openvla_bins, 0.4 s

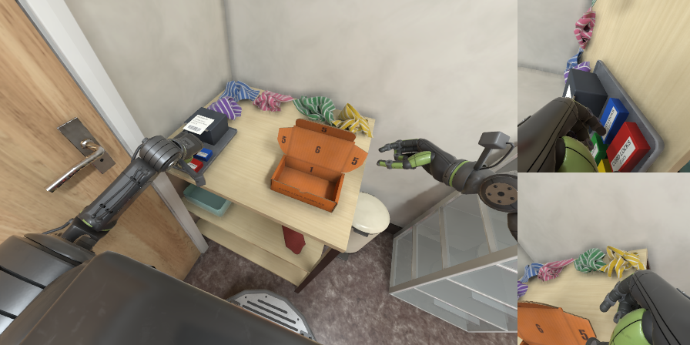R 327 -43 521, -76 4 64, 44 -70 57, 21, tips 15 21 124, 16 72 125, 6 43 75, -10 40 66, -22 39 60. L -232 -47 663, -41 30 86, -52 70 -49, 32, tips 15 -14 124, 15 -79 126, 6 -44 74, -10 -40 66, -22 -39 60. Base. Camera 1335, 0 -63 -78

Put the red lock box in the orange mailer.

128 128 128 128 128 128 57 128 128 128 128 128 128 128 128 128 128 128 128 128 128 128 129 137 139 128 129 129 84 128 128 128 128 128 128 128 128 128 128 128 128 128 128 128 128 128 128
